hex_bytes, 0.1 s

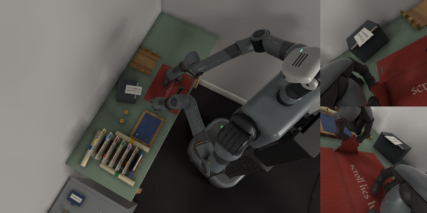R 56 1465 604, -7 99 -14, -97 -10 -23, 16, tips 17 24 107, 26 69 108, 6 44 75, -13 40 67. L -16 1436 454, 0 100 0, 98 0 -22, 0, tips 17 -35 107, 25 -59 108, 6 -44 67, -13 -42 60. Base. Camera 2267, -1 95 30, 100 1 0

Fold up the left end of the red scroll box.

800800800800800800D1280080080080080080080080080080080080084F8107FF800800800F9D7FF80D7FF7FD7E780E80080082680080D826800800800
